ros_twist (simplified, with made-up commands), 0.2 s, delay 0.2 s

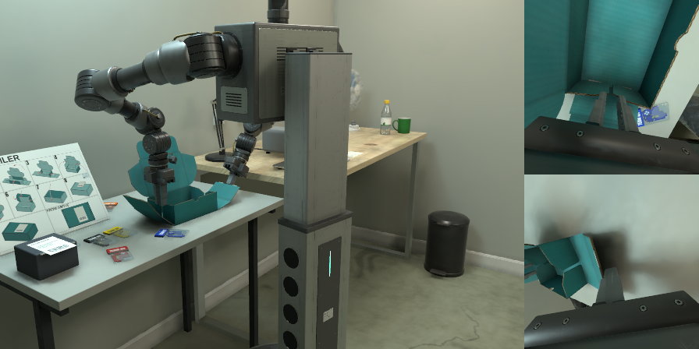R 460 -124 42, -9 55 -83, 13 -82 -56, 0. L 404 220 76, -1 -1 -100, -99 -16 1, 20. Base. Camera -986 1016 568, 71 -66 -25, -68 -74 0

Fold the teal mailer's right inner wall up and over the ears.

right_twist: {linear: {x: 0.000, y: 0.000, z: 0.000}, angular: {x: 0.00, y: 0.00, z: 0.00}}
right_gripper: {position: 0.000}
left_twist: {linear: {x: 0.000, y: 0.000, z: 0.000}, angular: {x: 0.00, y: 0.00, z: 0.00}}
left_gripper: {position: 0.019}
cmd_vel: {linear: {x: 0.000, y: 0.000}, angular: {z: 0.00}}
